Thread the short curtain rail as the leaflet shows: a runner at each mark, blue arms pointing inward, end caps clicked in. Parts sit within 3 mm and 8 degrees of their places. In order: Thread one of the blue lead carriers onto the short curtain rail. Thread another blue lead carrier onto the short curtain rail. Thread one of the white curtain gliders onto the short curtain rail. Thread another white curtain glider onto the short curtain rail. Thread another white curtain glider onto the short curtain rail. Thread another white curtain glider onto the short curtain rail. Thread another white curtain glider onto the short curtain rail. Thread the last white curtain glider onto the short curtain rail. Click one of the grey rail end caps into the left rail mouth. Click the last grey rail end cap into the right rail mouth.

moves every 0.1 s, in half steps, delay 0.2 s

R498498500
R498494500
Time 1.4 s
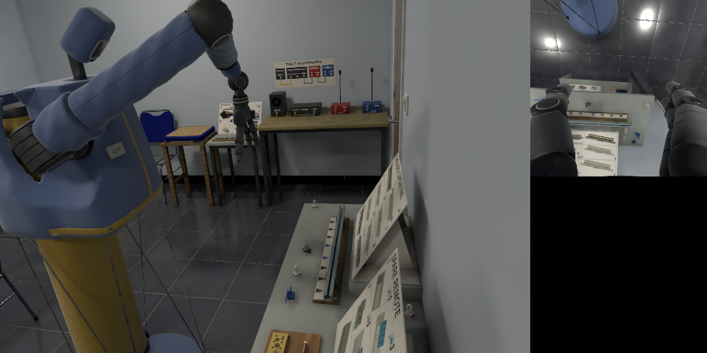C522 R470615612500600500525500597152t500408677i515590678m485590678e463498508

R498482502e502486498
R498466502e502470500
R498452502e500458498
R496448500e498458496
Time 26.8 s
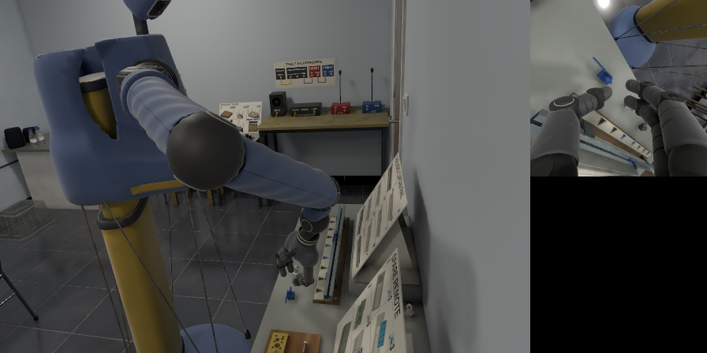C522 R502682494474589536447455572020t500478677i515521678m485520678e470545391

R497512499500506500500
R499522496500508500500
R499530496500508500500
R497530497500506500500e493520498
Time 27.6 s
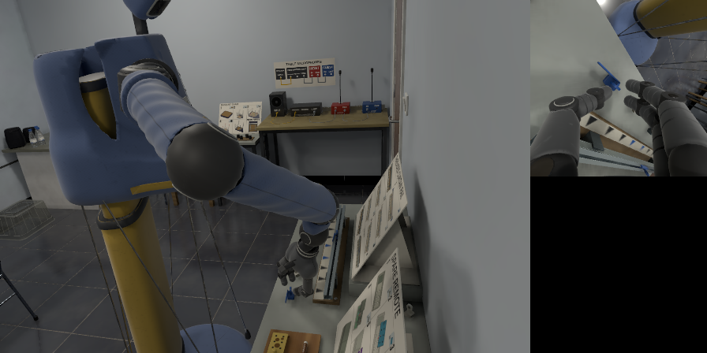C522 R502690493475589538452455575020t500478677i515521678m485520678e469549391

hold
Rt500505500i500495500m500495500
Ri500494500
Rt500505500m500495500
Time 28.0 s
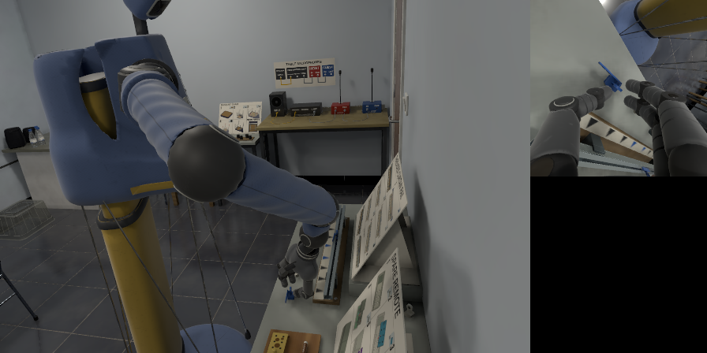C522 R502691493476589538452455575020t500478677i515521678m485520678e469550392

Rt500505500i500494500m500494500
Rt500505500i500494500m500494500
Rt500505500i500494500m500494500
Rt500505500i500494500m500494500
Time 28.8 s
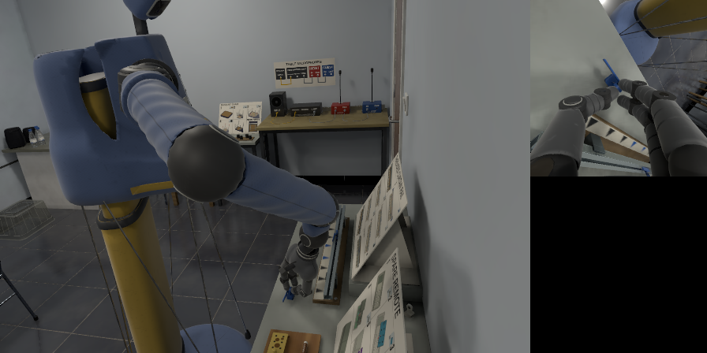C522 R502691493476589538452455575000t500489676i515509678m485508678e469550392

Rm500484492
hold
hold
R498490501
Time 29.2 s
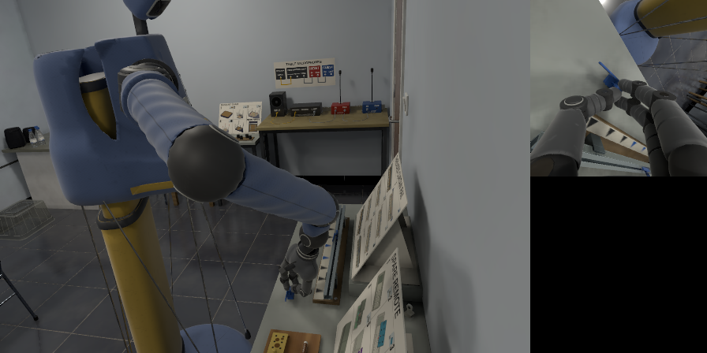C522 R502691493476589538452455575000t500494674i515508678m485502675e469550392

R498480501
R499470503
R499464503
R499470503
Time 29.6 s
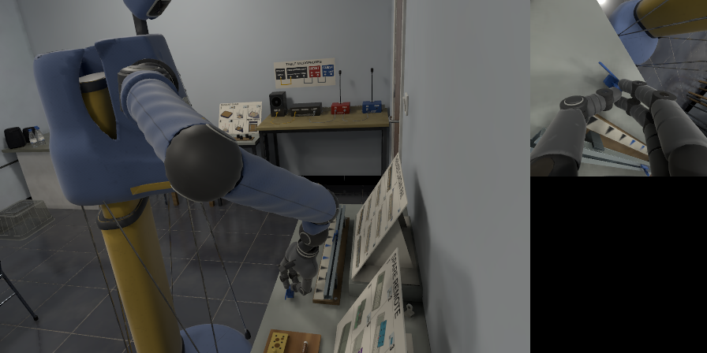C522 R502689493476589538452455575000t500494674i515508678m485502675e468549391

R498480501
R499490503
hold
hold
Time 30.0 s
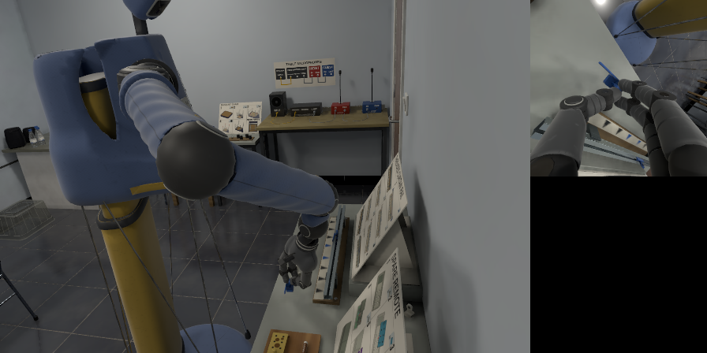C522 R502684493476589538452455575000t500494674i515508678m485502675e466548390

hold
B502504500
B507515500
B512527500
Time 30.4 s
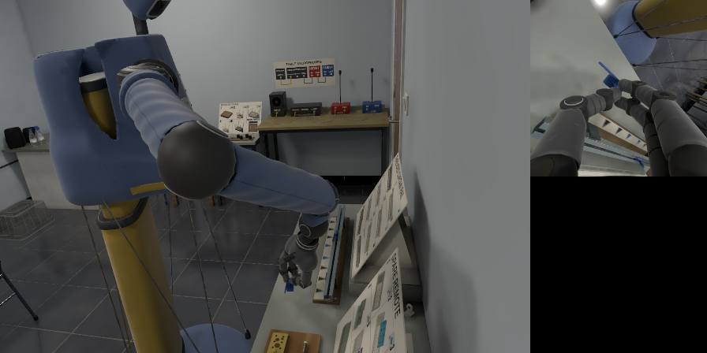C522 R502684494476589538452455575000t500494674i515508678m485502675e466548390

B515532500
B513528500
B507516500
hold
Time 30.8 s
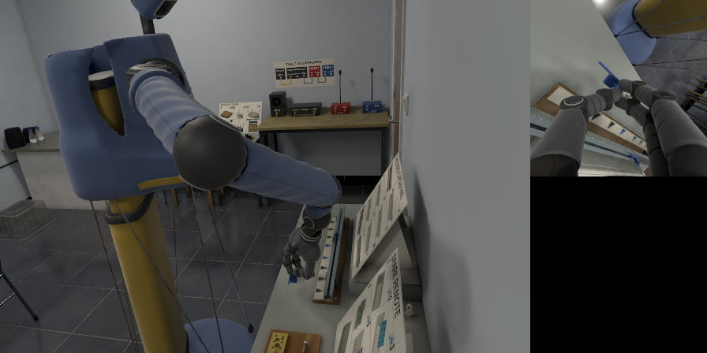C522 R506684506476589538452455575000t500494674i515508678m485502675e470548400

hold
hold
hold
hold
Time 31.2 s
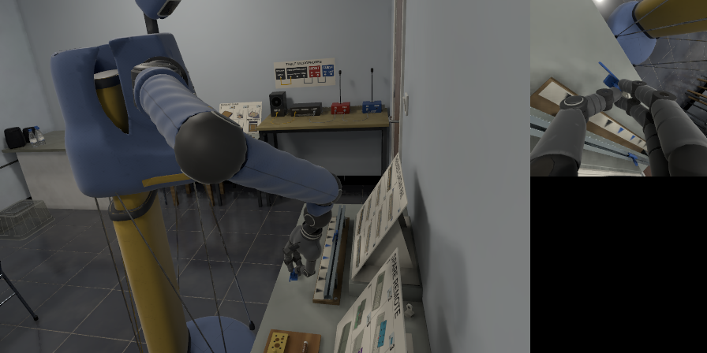C522 R506684506476589538452455575000t500494674i515508678m485502675e470547403

hold
hold
hold
R497478499499496498500
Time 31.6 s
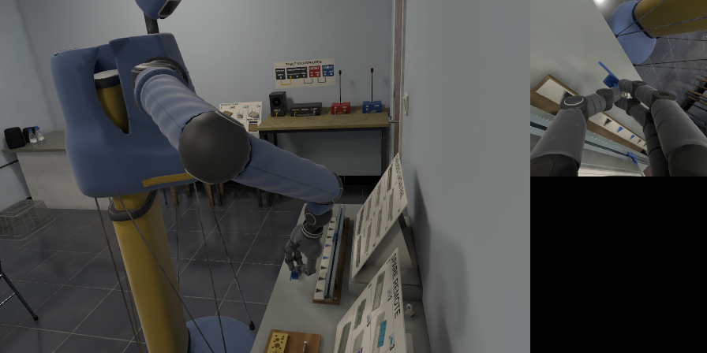C522 R507684508476589538452455575000t500494674i515508678m485502675e471548404

R499460498500488494500
R503456492498468484500
R504466483496446474500
R507486478494432468500
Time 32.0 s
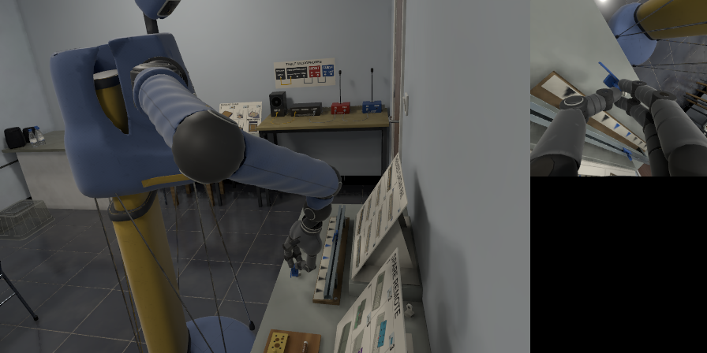C522 R507679506477590536445457572000t500494674i515508678m485502675e469546403

R507504474494426468500e510494505
R504512473491424471500e517492506
R504510471490422474500
R503506469488422475500
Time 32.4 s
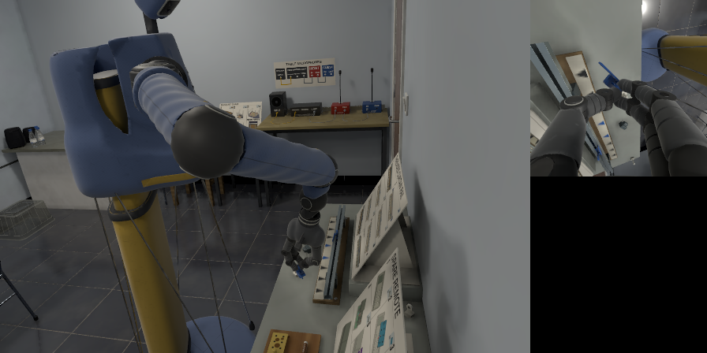C522 R509678501483596523410475536000t500494674i515508678m485502675e469544403

R502502467485422478500
R500496466482422481500
R501492463481422484500e508494503
R499488460478422487500e507492502
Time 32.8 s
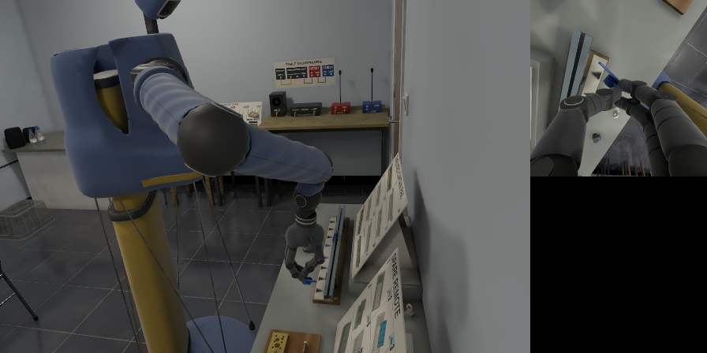C522 R510679493491599507402493483000t500494674i515508678m485502675e472544404

R499484458477422490500e503494501
R501484459474422495500i500480490e513496506
R503484458471422498500e521496509
R509486462470422501500e529496515
